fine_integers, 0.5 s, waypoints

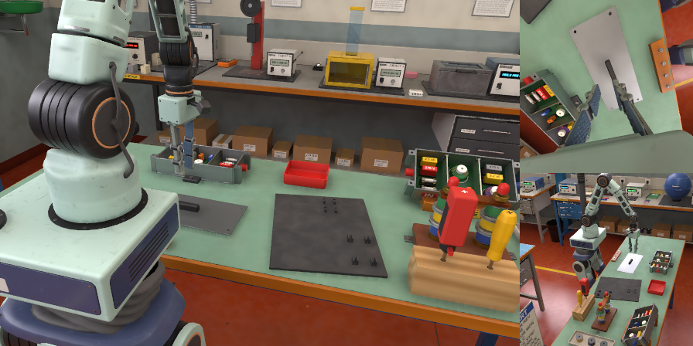R 389 19 130, 0 0 -100, -98 17 0, 30. Base. Camera -426 -371 555, 87 20 -45, 24 -97 3
38876,1944,13018,-20183,24042,0,3000,0,0,0

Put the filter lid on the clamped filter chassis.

36816,1217,8085,-21671,22782,84,3000,19,0,0
